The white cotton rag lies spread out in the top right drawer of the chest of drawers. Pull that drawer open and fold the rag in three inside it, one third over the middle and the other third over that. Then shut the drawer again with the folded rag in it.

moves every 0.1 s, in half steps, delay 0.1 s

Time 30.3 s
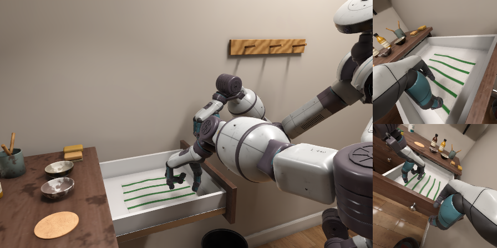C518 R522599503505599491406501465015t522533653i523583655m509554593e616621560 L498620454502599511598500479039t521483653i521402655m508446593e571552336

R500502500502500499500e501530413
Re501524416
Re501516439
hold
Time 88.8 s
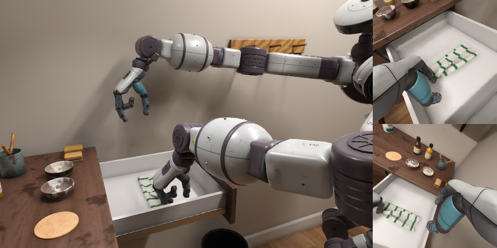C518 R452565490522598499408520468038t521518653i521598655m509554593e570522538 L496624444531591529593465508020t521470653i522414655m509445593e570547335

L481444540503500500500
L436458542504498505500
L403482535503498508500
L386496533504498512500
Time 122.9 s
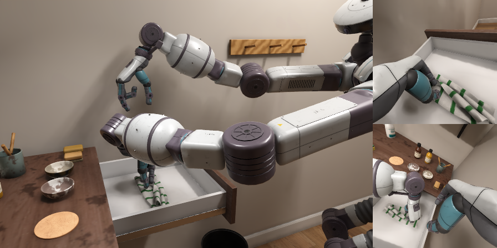C518 R456555490522598499408520467038t521518653i521598655m509554592e569539523 L465627473513598484474488404008t522462654i524422655m509445593e536562392

L502500506504500499500
L502502506
L501502504503500498500
L501502504504500499500
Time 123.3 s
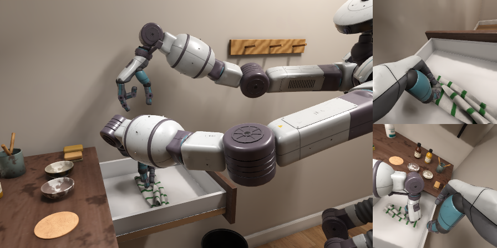C518 R456555490522598499408520467038t521518653i521598655m509554592e569539523 L466627474514598486474490404008t522462654i524422655m509445593e536562392

L501502504504500499500
L502502503504500499500
hold
L500500500
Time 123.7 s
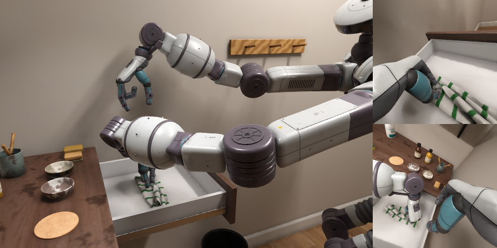C518 R456555490522598499408520467038t521518653i521598655m509554592e569539523 L466627475515598489474493404008t522462654i524422655m509445593e537563392

hold
hold
L502500496502506499500
L505502491503512500500
L509504488500516500500
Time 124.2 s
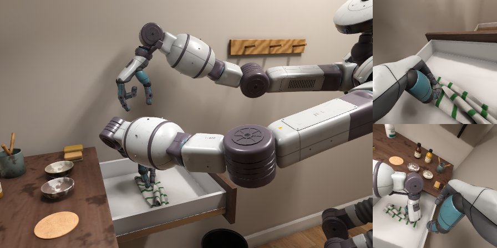C518 R456555490522598499408520467038t521518653i521598655m509554592e569539523 L467627475515598490470495405008t522462654i524422655m509445593e537564392

L510504487498518501500
L511502494500524500500
L513502497502528499500
L515502503500528497500
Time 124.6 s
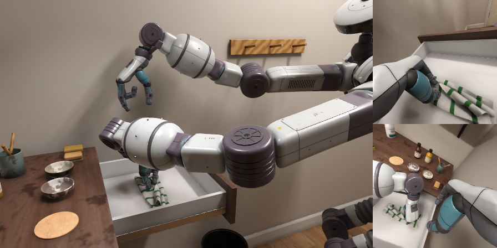C518 R456555490522598499408520467038t521518653i521598655m509554592e569539523 L469628473513598488456495410008t522462654i524422655m509445593e536564394

L514502502499524498500
L510500503500516500500e495492509
L504500502
R500500500
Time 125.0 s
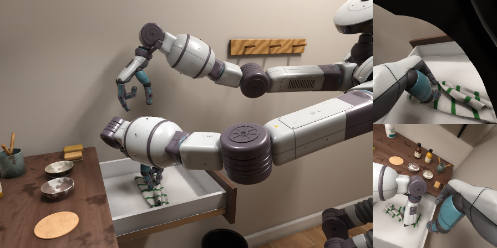C518 R456555490522598499408520467038t521518653i521598655m509554592e569540523 L471628473511598487445495416008t522462654i524422655m509445593e535563396

hold
hold
hold
hold
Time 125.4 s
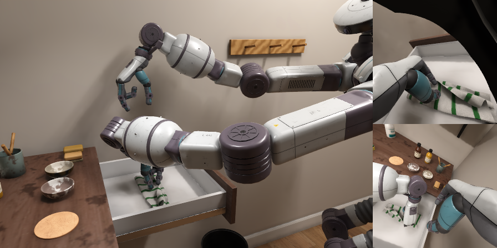C518 R456555490522598499408520467038t521518653i521598655m509554592e569539523 L471628473512598487445495416008t522462654i524422655m509445593e535563396

L500500497
R500500500
hold
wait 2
L501500494503486498500
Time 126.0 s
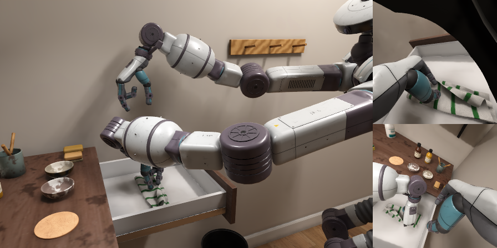C518 R456555490522598499408520467038t521518653i521598655m509554592e569539523 L471628473512598487446495416008t522462654i524422655m509445593e535563396

L504498489506472495500
L507500479505462494500
R500500497 L510500480505460494500
L510500480504458495500
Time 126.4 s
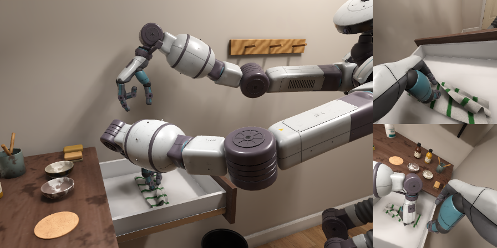C518 R456555490522598499408520467038t521518653i521598655m509554592e569540523 L472628471517598492462499407008t522462654i524422655m509445593e539565386

R500500500 L511500479504458495500
L511498479501458494500e530498434
L511500479501458494500e530492434
L512498480498458494500
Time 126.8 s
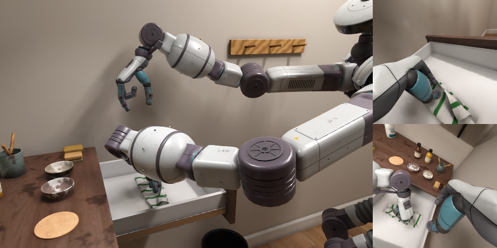C518 R455555490522598499408520467038t521518653i521598655m509554592e569539523 L474627467522598498490500400008t522462654i524422655m509445593e545565373

L512500480495458496500
L512498483490460497500
L512498486488460497500
L513496487486462495500
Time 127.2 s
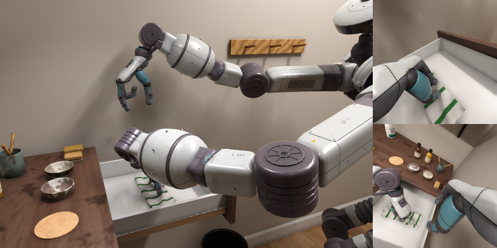C518 R456555490522598499408520467038t521518653i521598655m509554592e569539523 L477627464525597500519495402008t522462654i524422655m509445593e550562363

L513496490489466496500
L508498494493480498500
hold
hold
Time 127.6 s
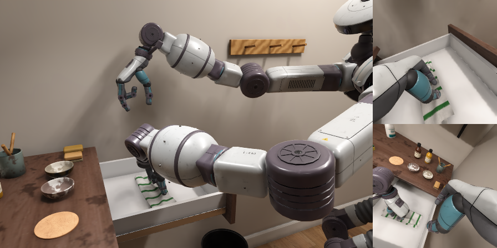C518 R456555490522598499408520467038t521518653i521598655m509554592e569539523 L479626462527596499537488408008t522462654i524422655m509445593e552560359

hold
hold
L506482501500502503500
L514458502502504506500e507476482
L524424504503508510500
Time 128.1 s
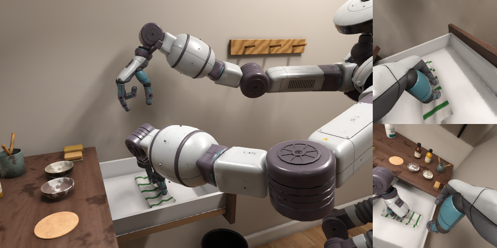C518 R455555490522598499408520467038t521518653i521598655m509554592e569539523 L479625462526597498536489407008t522462654i524422655m509445593e552558358

L534402504503510513500
L547394509501512514500
L560404512501512514500
L582434518501514514500e526470462
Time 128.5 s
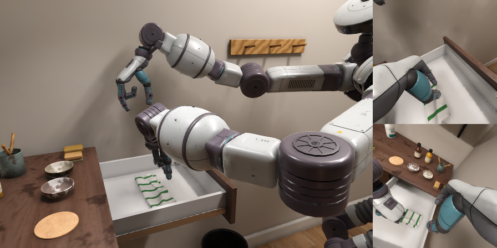C518 R456555490522598499408520467038t521518653i521598655m509554592e569539523 L486606463516599498531493405008t522462654i524422655m509445593e556551351

L603466522500514513500e533474457
L617488523497512512500
L621498525497512512500
L619502527497512512500
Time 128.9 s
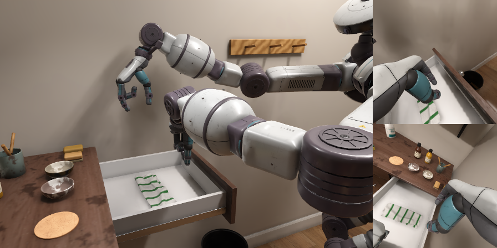C518 R456555490522598499408520467038t521518653i521598655m509554592e569539523 L507599467505600496523495403008t522462654i524422655m509445593e562547343

L616502526497512512500
L610502524497510512500
L600502521497510510500
L573502516498508507500
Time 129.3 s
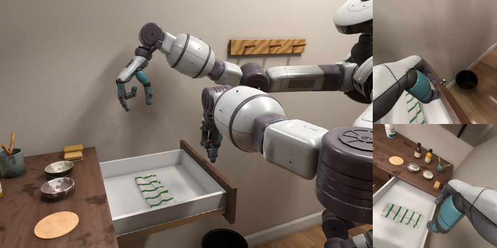C518 R456555490522598499408520467038t521518653i521598655m509554592e569539523 L529599472495600494516495401008t522462654i524422655m509445593e566547339

L546502510
L519502505500502500500e500494497
hold
L500498500
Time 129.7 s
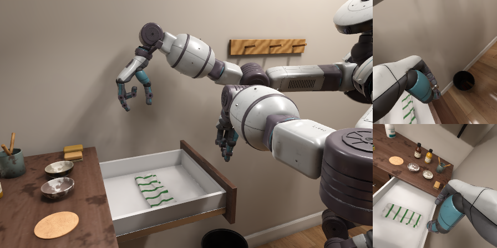C518 R456555490522598499408520467038t521518653i521598655m509554592e569539523 L537599474492600494513495401008t522462654i524422655m509445593e566546339

hold
L500500500
L500506500500500503500
L503516500496500508500
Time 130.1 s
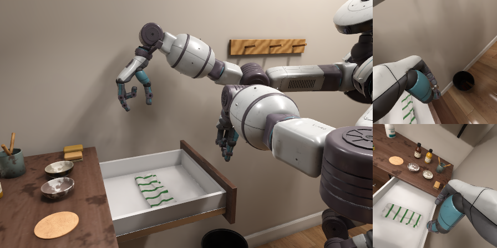C518 R456555490522598499408520467038t521518653i521598655m509554592e569539523 L537599474492599494513495401008t522462654i524422655m509445593e566546339

L506532501492502516500
L508552504488502524500
L511566504486500534500
L512572506484500538500
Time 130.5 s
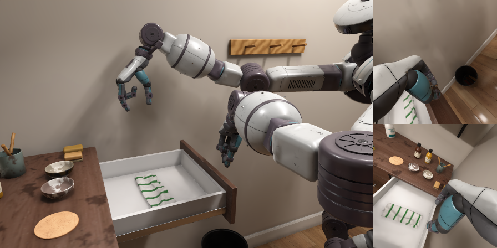C518 R456555490522598499408520467038t521518653i521598655m509554592e569539523 L538608474477596487514490401008t522462654i524422655m509445593e565550341

L508568504484500538500
L500564500484502538500
L488548494486502534500
L473528488488502530500e496518511
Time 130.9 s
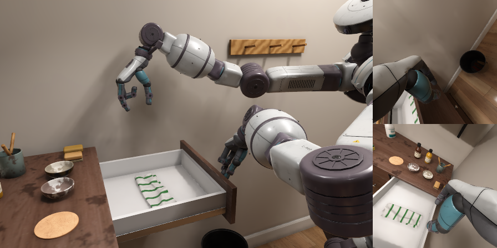C518 R456555490522598499408520467038t521518653i521598655m509554592e569539523 L537620473454586478516484403008t522462654i524422655m509445593e562559346

L458512482491500525500e500500503
L447504478493500521500
L434502473494500515500
L413500463494500512500
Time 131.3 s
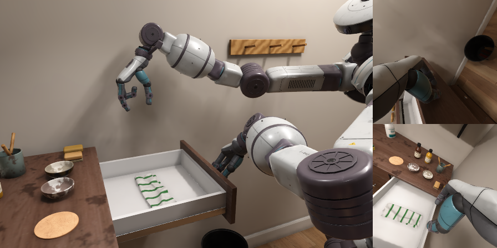C518 R456555490521598499408520467038t521518653i521598655m509554592e569539523 L528621470443578474519482403005t528459653i524422655m509445593e563558345

L390504453496500511500t492503500
L381504451496500511500t490504500
L382504452496500511500t489505500
L386500454496502511500t488506500
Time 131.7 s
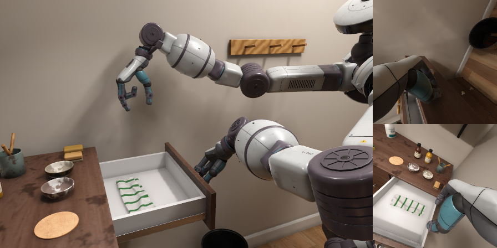C518 R456555490522598499408520467038t521518653i521598655m509554592e569540523 L507622462438573471521480404005t528459653i524422655m509445593e565555342

L388498453497502510500t487506500e507482489
L386498451497502510500t486506501e504482492
L384498451496500511500t485506501e499488498
L384498451496500511500t485507501
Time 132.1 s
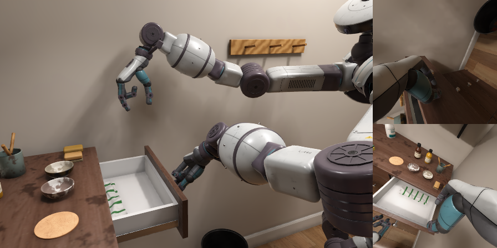C518 R456555490521598499408520467038t521518653i521598655m509554592e569539523 L486622453434568470522479405006t524459653i524422655m509445593e566553341

L385496453496500511500t486507500
L386496451496502511500t487507500
L388498450497502512500t488507500
L386498451497502512500
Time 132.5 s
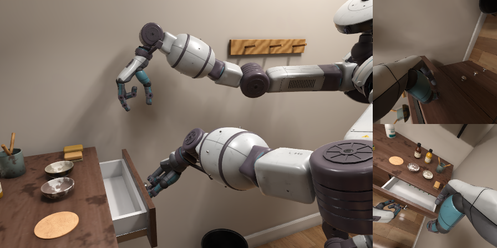C518 R456555490521598499408520467038t521518653i521598655m509554592e569539523 L465622445429563468523478405007t520461653i524422655m509445593e564553342

L393498454496500511500t489507500
L403496459496500508500e482496516
L423496466498500507500t492507500
L446494476499502506500
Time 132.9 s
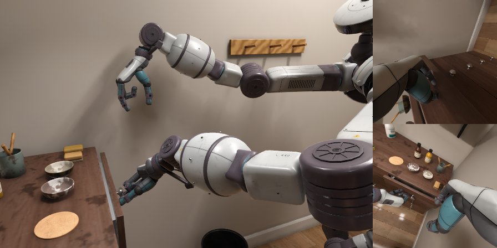C518 R456555490522598499408520467038t521518653i521598655m509554592e569540523 L447622438426558466525477406008t517462653i524422655m509445593e561553345

L469496486
L484496492t496506501
hold
Lt497505501
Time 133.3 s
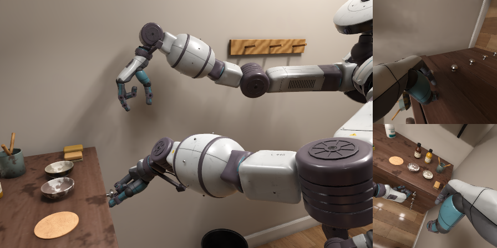C518 R456555490522598499408520467038t521518653i521598655m509554592e569540523 L444621437425557467524477406009t518463653i524422655m509445593e561553346

Lt497505501
L494500495t498505501
L492500493
L488500491500500500500t499505501
L485502491
L483502491
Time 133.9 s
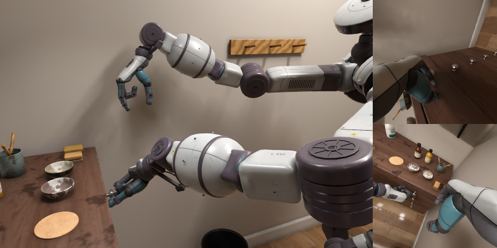C518 R456555490521598499408520467038t521518653i521598655m509554592e569540523 L443621436425557467524477406008t520462653i524422655m509445593e560553346

L484502489t498505501
L483502488
L484502489t499505501
L484504489
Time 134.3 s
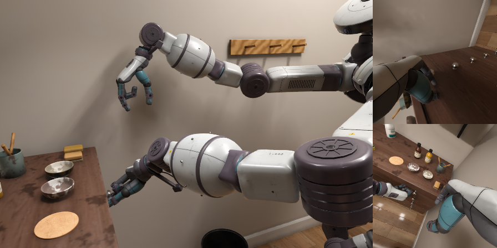C518 R456555490522598499408520467038t521518653i521598655m509554592e569540523 L441621435425557467524477406008t520461653i524422655m509445593e560553347

L484504489
L483504488
L480504488
L497504500500500500500
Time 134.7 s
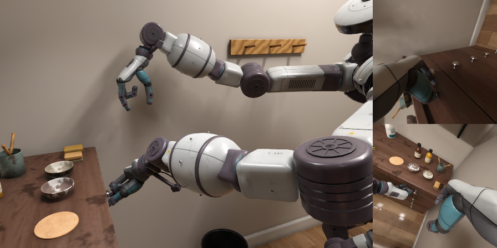C518 R456555490521598499408520467038t521518653i521598655m509554592e569540523 L440620435425557467525477406007t523461653i524422655m509445593e560553347

L499508498
Lt496506501
hold
hold
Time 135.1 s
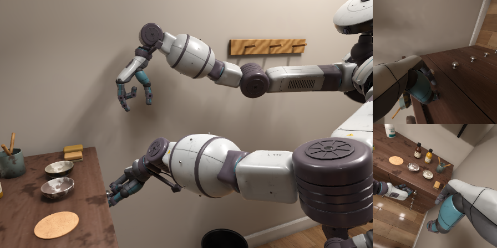C518 R456555490522598499408520467038t521518653i521598655m509554592e569539523 L440621435425556466525477406010t521464654i524422655m509445593e560554347

Lt498503501
hold
L506502498t497507500i499496500
L524502504t498511500i499493500
L549498518502500496500t499515500i499490500
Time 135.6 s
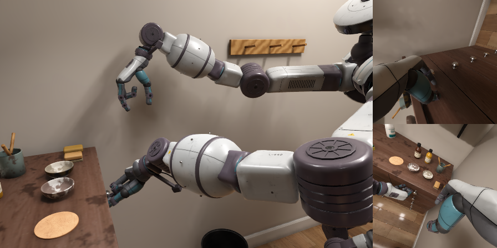C518 R455555490522598499408520467038t521518653i521598655m509554592e569540523 L442621435425556466525477406017t519469654i523419655m509445593e561554346

L573490532504500495500t502509499i499489499
L585478538505500491500t502507499i499489499
L589470537506500485500t502505499i499490500
L583462535508500478500
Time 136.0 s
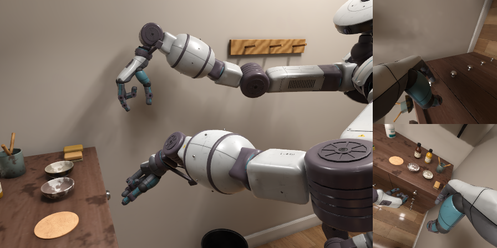C518 R456555490522598499408520467038t521518653i521598655m509554592e569539523 L458618442428562468523478405034t521480653i522405654m509445593e564552342

L577460534508500478500
L561466526508500481500
L545478519506500485500
L525488509503500490500
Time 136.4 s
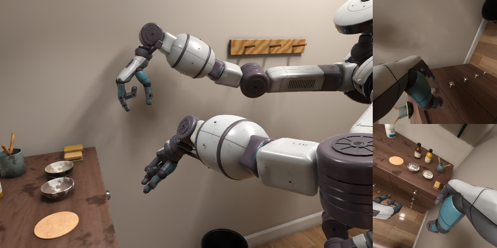C518 R456555490522598499408520467038t521518653i521598655m509554592e569539523 L471612447436571472520480404038t522482653i522402655m509445593e566549340

hold
hold
hold
hold
